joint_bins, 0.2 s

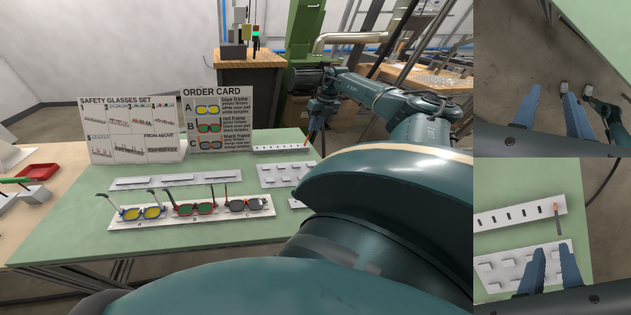R joints 53 88 -51 60 -91 91 5, 339 -695 159, 2 1 -100, -55 -84 -2, 20. L joints 94 62 -100 100 -89 83 -147, 461 324 132, 0 0 -100, -9 -100 0, 32. Torso joints 470. Base. Head -40 42. Camera 94 -53 525, 57 -47 -67, -64 -77 0

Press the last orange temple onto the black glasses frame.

171 100 112 76 100 137 100 46 128 128 128 128 128 128 128 75 129 128 128 128 128 128
